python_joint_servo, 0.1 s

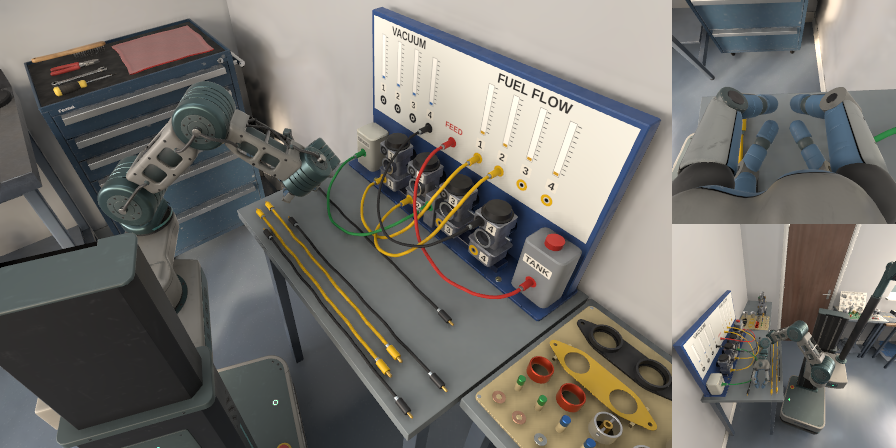R joints 7 101 42 96 -68 50 63, 351 -361 69, 69 20 -69, -28 -81 -51, 28, tips 0 -23 157, 23 0 158, 0 24 158, -23 0 157. Torso joints 550. Base. Camera -591 -283 800, 70 -14 -70, -26 -96 -7
arm.servo_j([0.125, 1.762, 0.730, 1.673, -1.191, 0.869, 1.104])
arm.gripper.move(0.028)
arm.move_thumb(0.000, -0.023, 0.157)
arm.move_index(0.023, 0.000, 0.158)
arm.move_middle(0.000, 0.024, 0.158)
arm.move_ring(-0.023, 0.000, 0.157)
torso.move(0.550)
base.move(0.000, 0.000, 0.000)

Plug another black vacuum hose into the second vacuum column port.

arm.servo_j([0.133, 1.737, 0.789, 1.644, -1.144, 0.843, 1.063])
arm.move_thumb(0.000, -0.023, 0.158)
